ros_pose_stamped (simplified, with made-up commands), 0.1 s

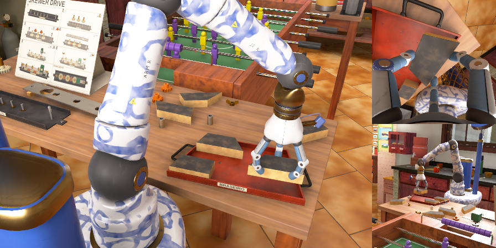R 321 -280 81, -1 1 -100, -100 -7 1, 73, tips 0 -50 147, 36 20 146, -36 21 146. Base. Camera -375 -302 627, 79 29 -54, 34 -94 -1
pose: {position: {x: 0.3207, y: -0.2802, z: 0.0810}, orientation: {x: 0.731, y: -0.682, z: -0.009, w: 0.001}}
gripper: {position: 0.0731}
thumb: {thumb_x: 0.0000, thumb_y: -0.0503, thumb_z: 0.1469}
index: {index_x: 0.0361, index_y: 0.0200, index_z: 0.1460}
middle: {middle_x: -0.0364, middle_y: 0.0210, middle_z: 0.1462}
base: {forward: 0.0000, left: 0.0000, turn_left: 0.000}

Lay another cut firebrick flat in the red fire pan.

pose: {position: {x: 0.3167, y: -0.2819, z: 0.0802}, orientation: {x: 0.710, y: -0.704, z: -0.009, w: 0.000}}
gripper: {position: 0.0576}
thumb: {thumb_x: 0.0000, thumb_y: -0.0320, thumb_z: 0.1440}
index: {index_x: 0.0316, index_y: 0.0088, index_z: 0.1440}
middle: {middle_x: -0.0286, middle_y: 0.0074, middle_z: 0.1432}
